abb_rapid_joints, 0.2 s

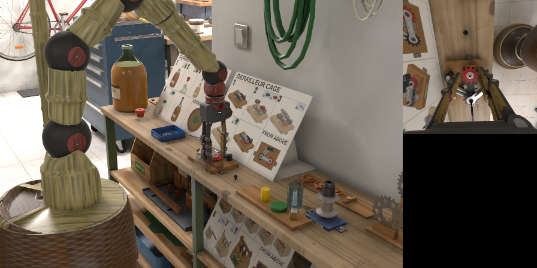R joints -28 6 33 96 -1 44 -82, 492 238 58, 0 -1 -100, -94 -34 0, 47. Torso joints 59. Base. Camera 155 -1301 708, 17 92 -35, 98 -19 -1
MoveAbsJ [-27.6,6.4,33.3,96.5,-1.1,43.8,-81.7], vmax, fine, tool0;
g_MoveTo 47.2;
Set_torso [58.8];
Set_base [0.0,0.0,0.0];

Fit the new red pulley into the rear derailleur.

g_MoveTo 60.6;
Set_base [0.0,-0.1,0.0];
